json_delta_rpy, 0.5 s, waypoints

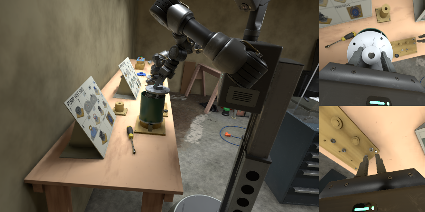R 575 -387 49, 0 0 -100, 97 -23 0, 22. L 458 -34 257, 44 -4 -90, -11 -99 -1, 52. Base. Camera 179 981 575, 23 -89 -39, -95 -29 10

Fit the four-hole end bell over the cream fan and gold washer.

{"right": {"position": {"x": -0.1, "y": -0.1, "z": 0.0}}, "left": {"position": {"x": 24.1, "y": -3.0, "z": -14.0}, "rotation": {"roll": 0.1, "pitch": -0.5, "yaw": 0.5}, "grip": 0.38}, "base": {"forward": 0.1, "left": 0.0, "turn_left": 0.0}}
